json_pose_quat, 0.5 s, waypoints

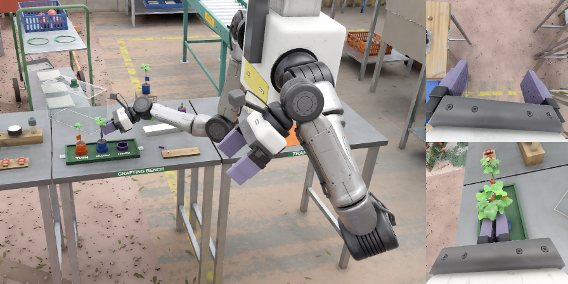R 517 -442 104, 90 4 -44, 4 -100 0, 3. L 301 482 528, 70 -1 -71, -9 -99 -7, 94. Camera 547 1211 1020, -23 -83 -51, -97 24 5
{"right": {"position": [0.517, -0.442, 0.104], "rotation": [0.013, -0.848, -0.017, -0.529], "gripper": 0.003}, "left": {"position": [0.301, 0.482, 0.528], "rotation": [0.016, -0.924, 0.057, -0.379], "gripper": 0.094}}

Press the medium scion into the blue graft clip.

{"right": {"position": [0.517, -0.442, 0.096], "gripper": 0.005}}
